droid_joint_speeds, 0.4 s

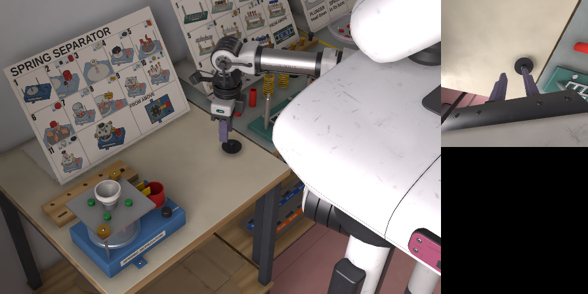R joints 76 90 -93 107 -91 87 1, 687 -188 73, 0 1 -100, 50 -87 -1, 32. Torso joints 639. Base. Camera -70 582 989, 53 -53 -67, -70 -71 0

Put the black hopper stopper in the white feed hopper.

[0.04, -0.05, -0.07, -0.12, -0.06, -0.06, -0.15, 0.71, 0.000, 0.000, 0.000, 0.000]
